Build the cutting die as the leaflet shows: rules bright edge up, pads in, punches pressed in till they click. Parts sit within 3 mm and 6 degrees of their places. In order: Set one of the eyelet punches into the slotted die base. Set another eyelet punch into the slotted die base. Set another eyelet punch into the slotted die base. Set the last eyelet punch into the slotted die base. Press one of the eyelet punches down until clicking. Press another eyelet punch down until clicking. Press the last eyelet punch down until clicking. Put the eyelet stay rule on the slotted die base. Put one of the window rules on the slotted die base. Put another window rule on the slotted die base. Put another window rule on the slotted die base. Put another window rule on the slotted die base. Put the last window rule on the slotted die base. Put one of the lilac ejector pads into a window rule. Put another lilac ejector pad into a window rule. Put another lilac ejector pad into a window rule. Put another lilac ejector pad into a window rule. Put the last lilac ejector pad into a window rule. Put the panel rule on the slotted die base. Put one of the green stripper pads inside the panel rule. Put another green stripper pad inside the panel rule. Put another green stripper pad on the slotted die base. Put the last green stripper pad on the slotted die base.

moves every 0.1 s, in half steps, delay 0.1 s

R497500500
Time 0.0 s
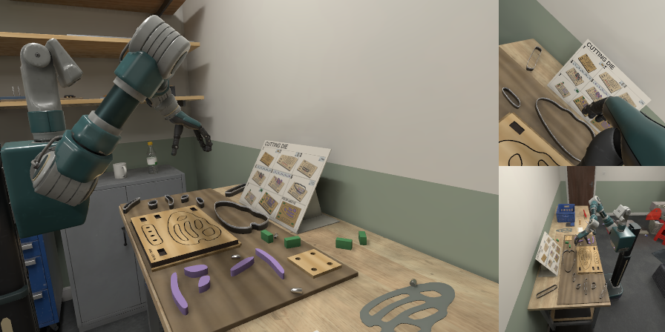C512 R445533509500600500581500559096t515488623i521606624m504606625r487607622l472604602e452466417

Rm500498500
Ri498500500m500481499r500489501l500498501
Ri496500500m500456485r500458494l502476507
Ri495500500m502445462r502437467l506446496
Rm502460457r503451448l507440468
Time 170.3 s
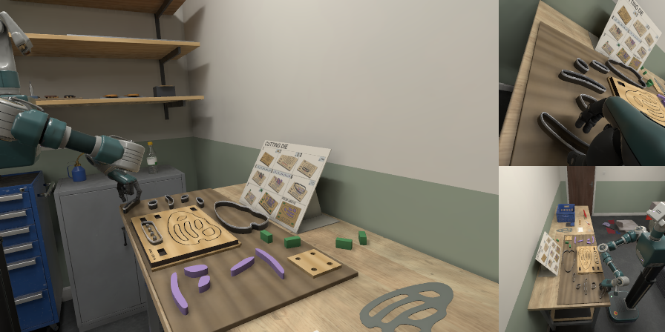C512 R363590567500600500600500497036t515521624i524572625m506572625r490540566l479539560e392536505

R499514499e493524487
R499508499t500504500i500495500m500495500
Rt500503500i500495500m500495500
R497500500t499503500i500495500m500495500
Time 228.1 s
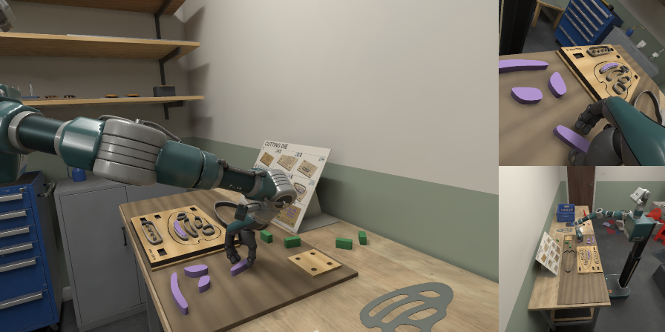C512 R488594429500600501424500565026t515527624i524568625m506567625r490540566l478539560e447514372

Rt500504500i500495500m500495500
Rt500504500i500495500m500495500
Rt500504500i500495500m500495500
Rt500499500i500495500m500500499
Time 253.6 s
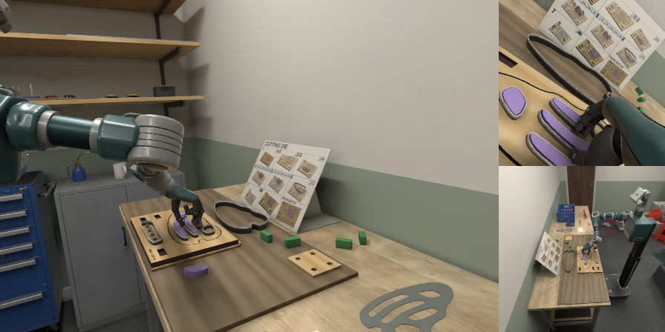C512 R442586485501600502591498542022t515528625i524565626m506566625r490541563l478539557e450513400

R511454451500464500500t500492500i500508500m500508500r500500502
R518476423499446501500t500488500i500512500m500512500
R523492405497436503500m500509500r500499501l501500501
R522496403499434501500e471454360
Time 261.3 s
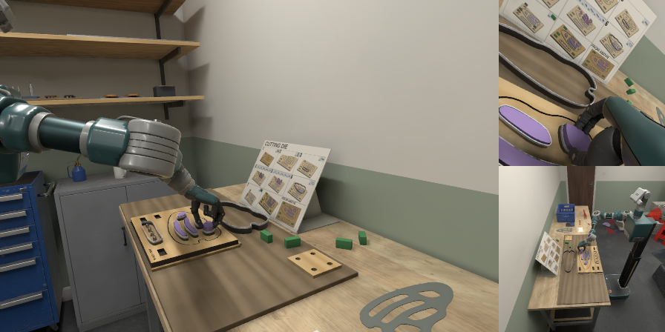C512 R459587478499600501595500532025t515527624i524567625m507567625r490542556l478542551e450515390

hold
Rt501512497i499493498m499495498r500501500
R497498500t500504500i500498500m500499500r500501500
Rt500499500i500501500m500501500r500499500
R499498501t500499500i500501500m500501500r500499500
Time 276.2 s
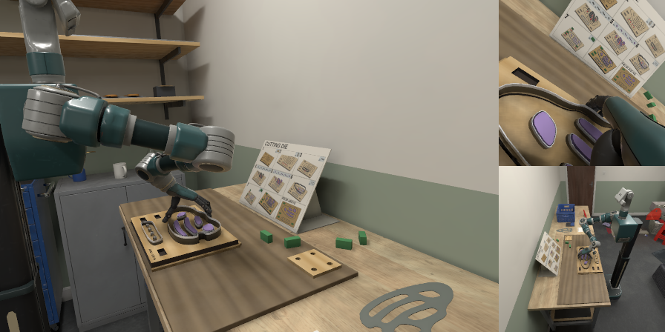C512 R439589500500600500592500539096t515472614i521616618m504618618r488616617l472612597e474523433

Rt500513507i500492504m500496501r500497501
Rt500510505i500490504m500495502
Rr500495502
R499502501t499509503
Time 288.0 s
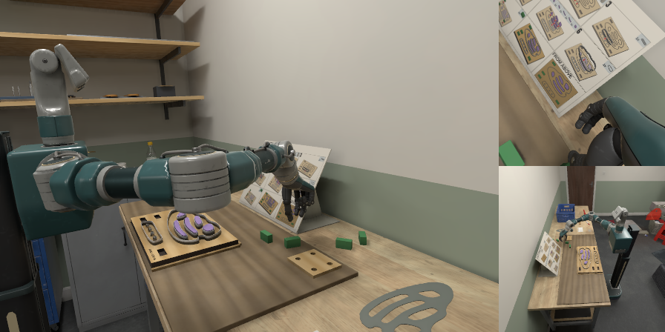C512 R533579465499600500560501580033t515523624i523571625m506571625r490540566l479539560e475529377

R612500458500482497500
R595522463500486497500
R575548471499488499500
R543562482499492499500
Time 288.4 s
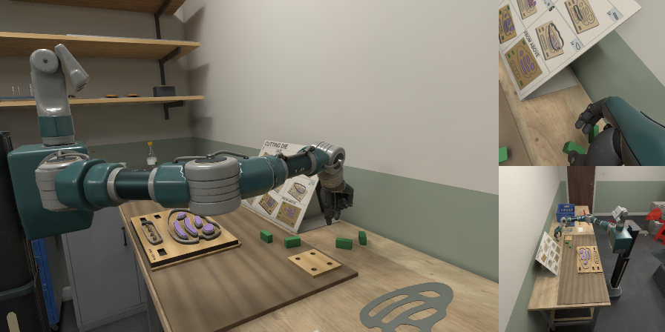C512 R556582457499600500550500587033t515523624i523571625m506571625r490540566l479539560e479535390

R514558495
R499536499
R494512500
Re501496504
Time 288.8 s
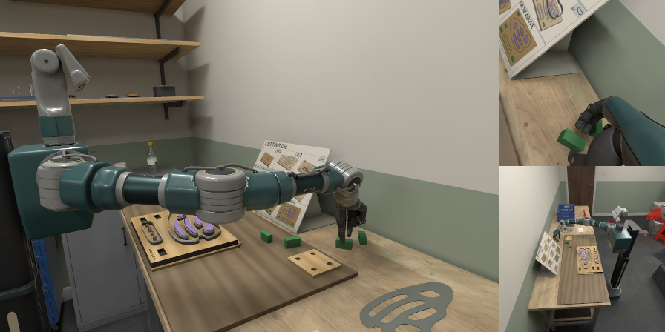C512 R561592456500600500548500588033t515523624i523571625m506571625r490540566l479539560e480539393

hold
hold
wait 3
R496496501
hold
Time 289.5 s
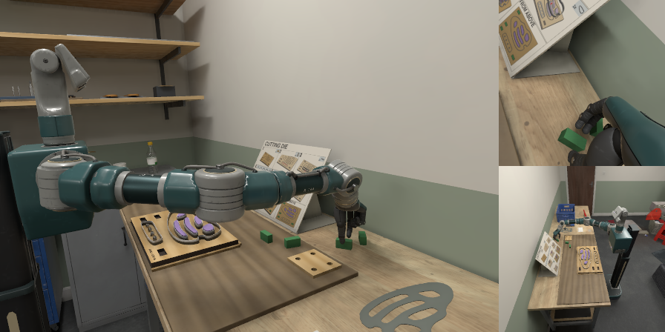C512 R560592456500600500548500588033t515523624i523571625m506571625r490540566l479539560e480538393

hold
hold
R497506503500498500500t500499500
R497514506500496500500t500502500i500498500m500497500
R497516506t500504500i500496500m500495500
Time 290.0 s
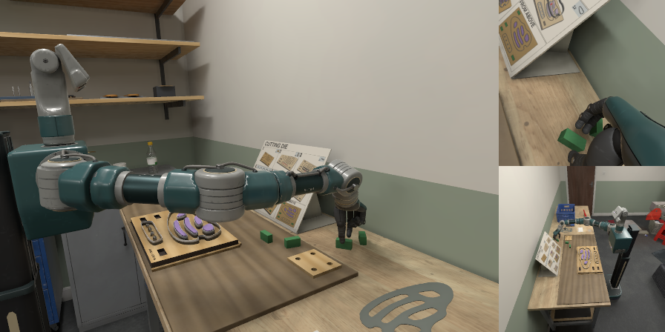C512 R561593456500600500547500588033t515523624i523571625m506571625r490540566l479539560e480539394

R497512503m500495500
Rt500504500i500496500m500495500
Rt500503500i500496500m500495500
R496498501t500503500i500496500m500495500
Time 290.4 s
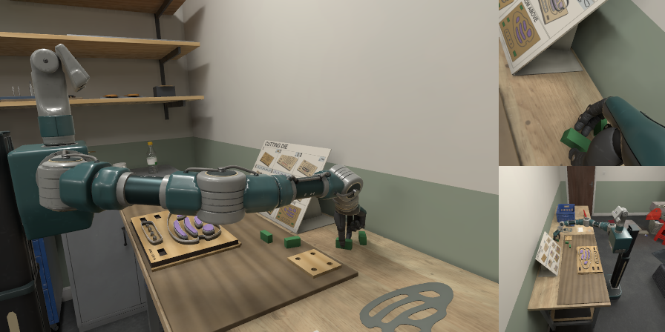C512 R561595457500600500546500589023t515528624i523566625m506564625r490540566l479539560e480540395

Rt500503500i500496500m500495500
Rt500503500i500496500m500495500
Rt500499500i500496500m500499499
Ri500496500m500500499
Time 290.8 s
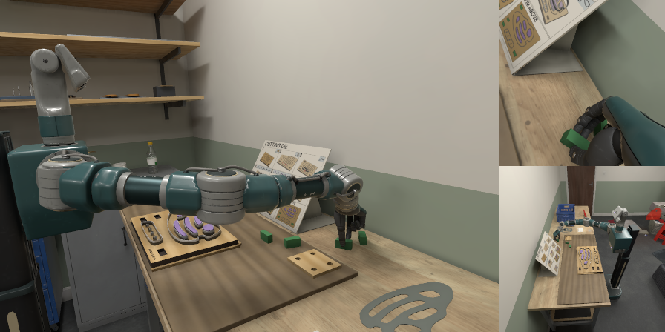C512 R561595457500600500546500589016t515530624i523561625m506560626r490540566l479539560e480540395

Ri500496500
Rt500508498i500499499m500496499r500500499l500500499
Rt501516496i499497498m499493498r500500497l500500497
R497494500t502521494i499494497m499491496l501500497
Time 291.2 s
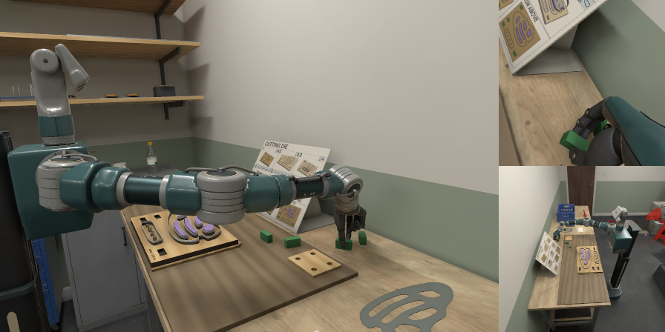C512 R561595457500600500546500589015t515530624i524559625m506559625r490540566l479539559e480540395

R497468500t502518494i499492497r500500497
R493438504t501516495m500490496r500500497l501501497
R470420517500504497500r500500497
R444422534500508497500r500500497l500500498
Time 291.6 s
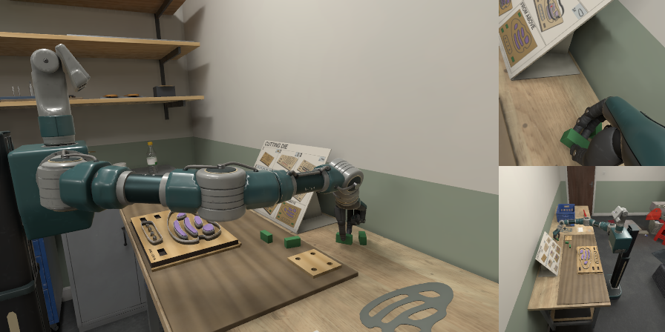C512 R561589457500600500546500589012t515532624i524560625m506559625r490540562l479539556e480537394

R416448551500510497500r500500497l500500498e486464450
R397480566502514496500e487468460
R389496574502514496500r500501497l500501498
R387500573502514496500
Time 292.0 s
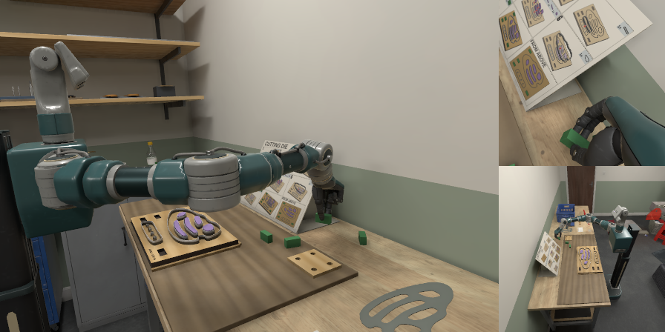C512 R545578467503600500553498585012t515532624i524559625m507559625r490540559l479540553e477529384

R389496574502516496500
R387500573502516496500r499501499l500501499
R389500574502516496500e509484530
R387500573501516499500e513484549
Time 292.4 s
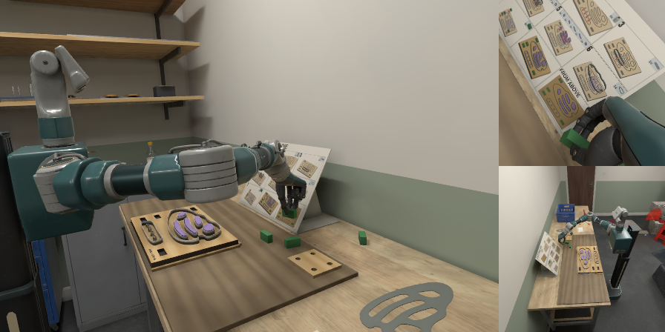C512 R521578482507600501561495579012t515532624i524559625m507559625r490541557l479541552e477525383

R386498574500514497500r500502499e514486558
R387500573502514496500e513490573
R389498574502516496500e511488588
R389498574500516497500
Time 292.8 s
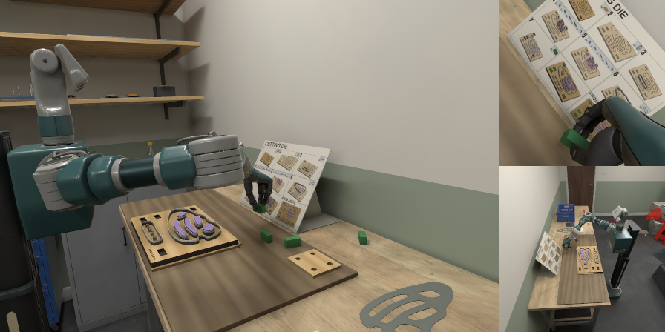C512 R498578497509600501569493572012t515532624i524559625m507559625r490543556l478542551e480522395

R387498573499514496500
R387500573500514494500
R387500573500516494500e482490630
R387498573499516496500e470488632
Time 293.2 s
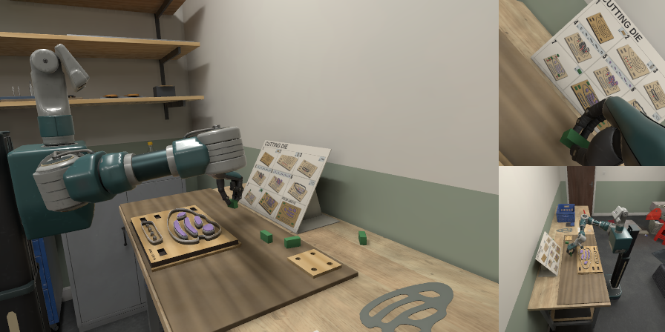C512 R471579514513599500577490563012t515532624i524559625m507559625r490543556l478542551e479520426

R387498573499516496500e458492633
R387500573499514496500e446500630
R396506567499514496500e441510618
R408514559499512496500e443542603
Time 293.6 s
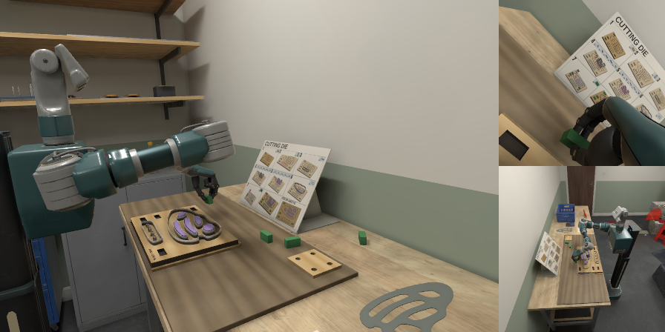C512 R448579529516599497584488554012t515532624i524559625m507559625r490543556l478542551e468520454

R435526539500508497500m499490495e461552567
R465536519e478554537
R489524505501502499500
hold
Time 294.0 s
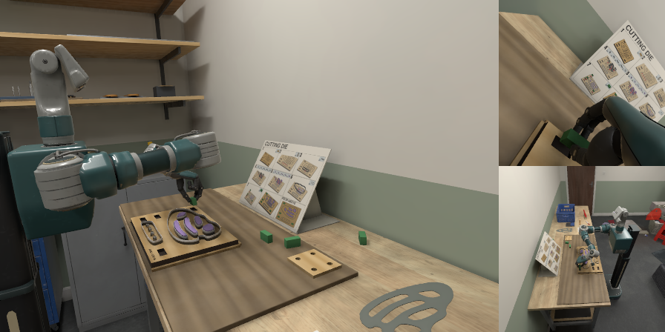C512 R437584536517598496586487549012t515532624i524559625m506558625r490543556l478542551e462529464

R499502499
hold
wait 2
R500500497
hold
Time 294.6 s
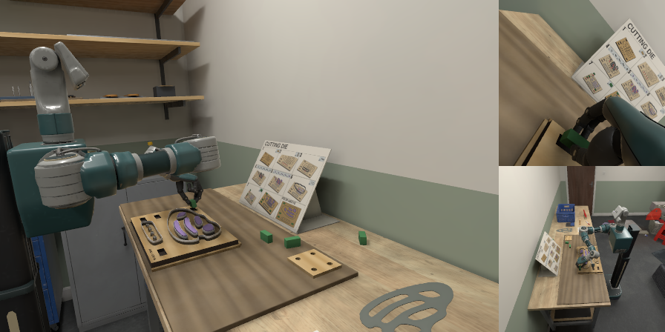C512 R437585536518598496586487549012t515532624i524559625m506558625r490543556l478542551e462529464

R500500497
hold
hold
hold
R497502500499498499500
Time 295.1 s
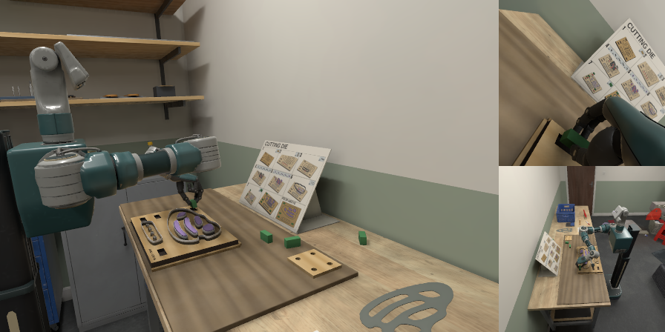C512 R437585536518598496586487549012t515532624i524559625m506558625r490543556l478542551e462529463

R497506500497496500500e503516497
R497510500497494500500e504522496
R499510499
R494506500
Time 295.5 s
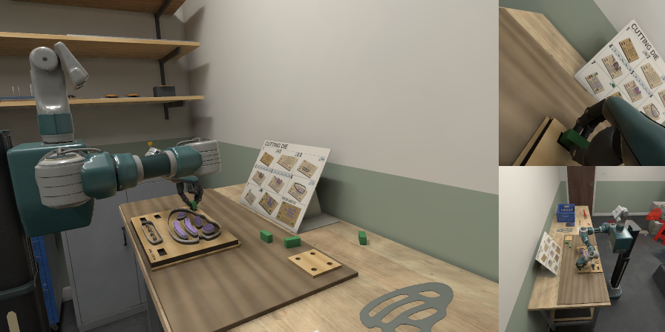C512 R437587536518598495585487552012t515532624i524559625m506558625r490543556l478542551e462532463

R493504501e497520503
R497502503498502507500e503522494
R504504502495502521500
R507504499499502525500
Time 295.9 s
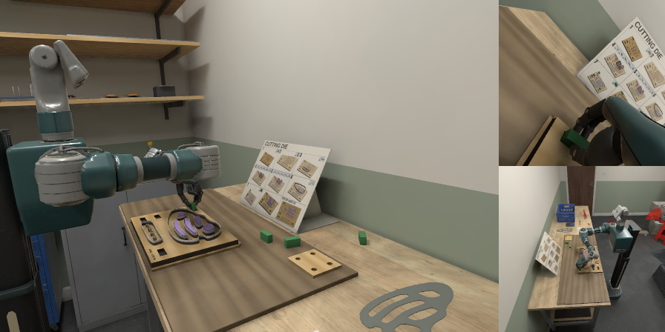C512 R437587536511599493586494551012t516532624i524559625m506558625r490543556l478542551e463536462

R506506495509502522500
R503504494514500515500
R502506496508500506500
R500506497i498493498m499489494
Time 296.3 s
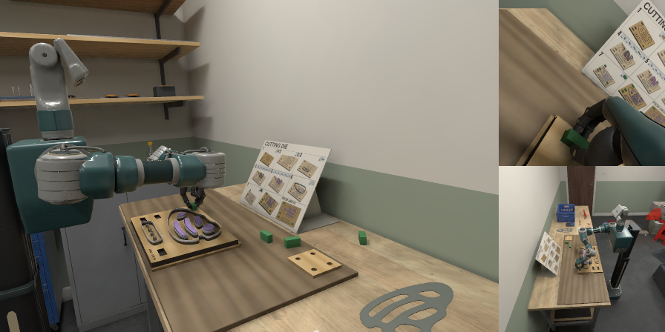C512 R438589536500600499586501550012t516532624i524559625m506558625r490543556l478542551e466539457

R497508500
hold
hold
hold
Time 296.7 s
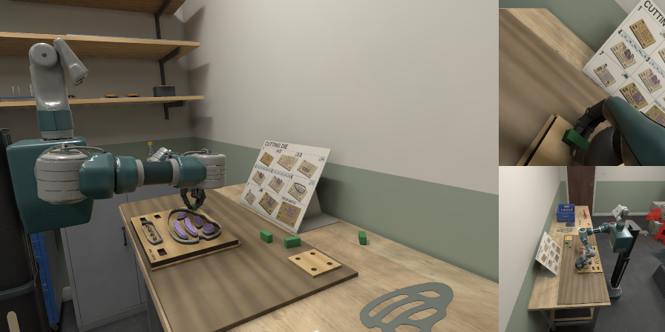C512 R437590536500600500586500550012t516532624i523559625m506558624r490543556l478542551e466540457

hold
Rt501512496i499494498m500492496
Rt500504499i500498499m500497499
R499498499t500499500i500501500m500501500
Rt500499500i500502500
Rt500499500i500502500m500502500
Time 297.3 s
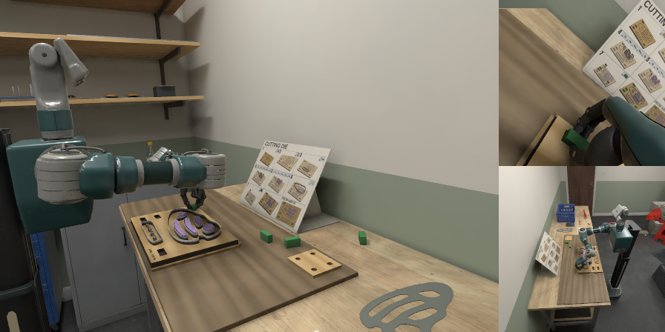C512 R438590536500600499586500550016t516529624i523561625m506560625r490543556l478542551e466540457

Rt500498500i500502500m500502500
Rt500497500i500503500m500503500
hold
R497500500t500499500i500503500m500504500r500498504l500499501
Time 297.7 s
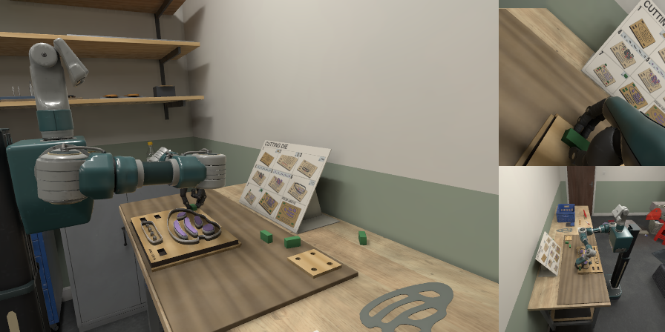C512 R438590536500600499586500550022t516527624i523564625m506563625r490543556l478542551e466540457

Rl501498505
Rt499500500m500503500r500498507l500499504
Rr500500504l500499503
R499482499r500500504l500500502
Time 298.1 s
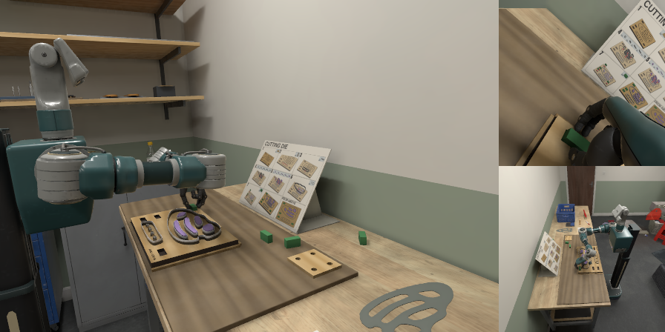C512 R437590536500600499586500550025t515527624i523566625m506566625r490541562l478540556e466540457

R502454496i500501500r500500502
R522440477t500496500i500505500m500504500r500500502l501500502
R553450445r500500502
R578468419l500500502e553480401
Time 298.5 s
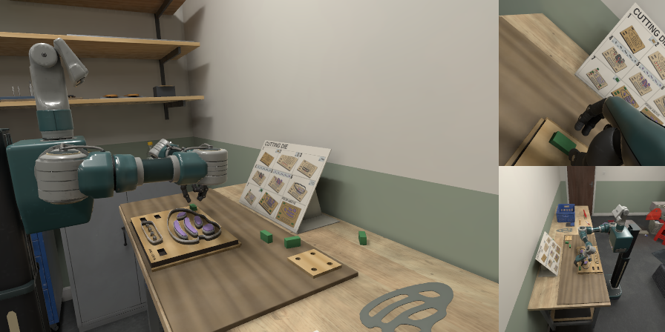C512 R443580531500600499586500550031t515524624i523570625m506570625r490541565l479539558e471535450

R588484407e550490384
R591496404500502500500e542498375
R591500404e531502372
R589500405e521502368
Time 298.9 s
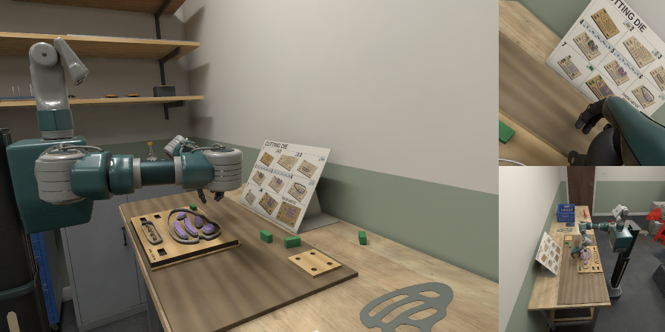C512 R463578511500600500587500550033t515523624i523571625m506570625r490541566l478540559e480534424

R588500407l501499501e510500370
R588500407e500498368
R591498407e490498372
R591498407500502500500e480498382
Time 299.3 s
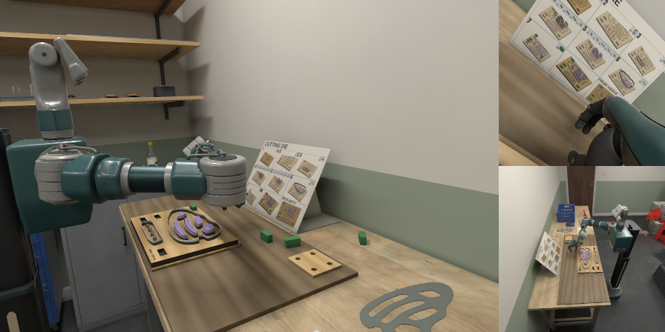C512 R480578493500600500587500550033t515523624i523571625m506570625r490541566l479539560e481534403

R589500405e472500389
R584510411e469502403
R575528419e470510424
R556538442
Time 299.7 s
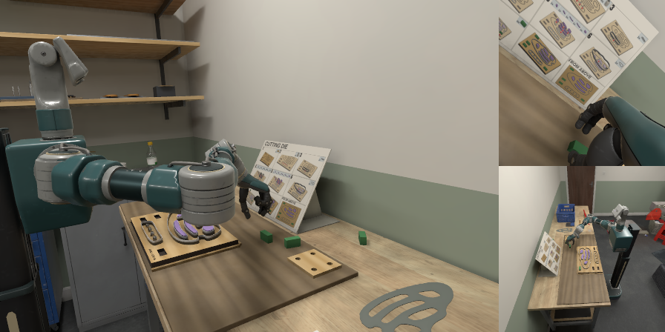C512 R501580472500600500587500549033t515523624i523571625m506570625r490541566l479539560e474534376

R526548473
R504540493
R497520500
hold
